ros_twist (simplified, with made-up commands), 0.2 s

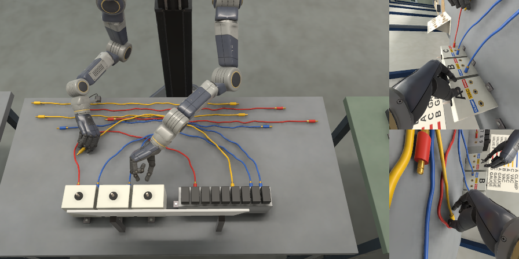R 515 -346 11, 59 -41 -69, 60 80 5, 14, tips 12 25 125, 15 66 125, 6 44 74, -10 40 66, -22 39 60. L 678 -94 114, 73 -3 -68, 0 100 -4, 7, tips 15 -31 124, 15 -63 126, 6 -44 74, -9 -40 66, -21 -39 59. Base. Camera 1076 81 1202, -47 1 -88, 1 100 0

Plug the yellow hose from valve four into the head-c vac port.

right_twist: {linear: {x: 0.001, y: 0.001, z: -0.003}, angular: {x: 0.00, y: 0.00, z: 0.00}}
right_gripper: {position: 0.008}
right_thumb: {thumb_x: -0.001, thumb_y: 0.036, thumb_z: -0.008}
right_index: {index_x: 0.005, index_y: -0.020, index_z: -0.005}
right_middle: {middle_x: 0.000, middle_y: 0.000, middle_z: 0.000}
right_ring: {ring_x: 0.000, ring_y: 0.000, ring_z: -0.005}
right_little: {little_x: 0.000, little_y: 0.000, little_z: 0.000}
left_twist: {linear: {x: 0.000, y: 0.002, z: 0.000}, angular: {x: 0.00, y: 0.00, z: 0.00}}
left_gripper: {position: 0.007}
left_thumb: {thumb_x: 0.000, thumb_y: 0.000, thumb_z: 0.000}
left_index: {index_x: 0.000, index_y: 0.000, index_z: 0.000}
left_middle: {middle_x: 0.000, middle_y: 0.000, middle_z: 0.000}
left_ring: {ring_x: 0.000, ring_y: 0.000, ring_z: 0.000}
left_little: {little_x: 0.000, little_y: 0.000, little_z: 0.000}
cmd_vel: {linear: {x: 0.000, y: 0.000}, angular: {z: 0.00}}
